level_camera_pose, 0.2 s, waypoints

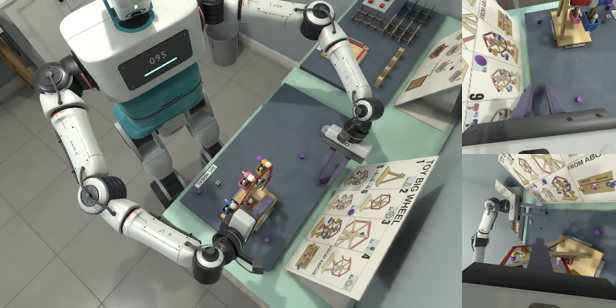R 60 786 263, 54 50 68, -31 87 -39, 0. L 255 912 381, -31 87 -39, -78 0 63, 32. Base. Camera 972, -4 89 46, 100 5 0
R515696316554550568469587461000 L564728345469587461422500563032 B500500500

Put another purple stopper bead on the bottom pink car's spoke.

R515696316554550567469586460000 L564733345469587461422500563032
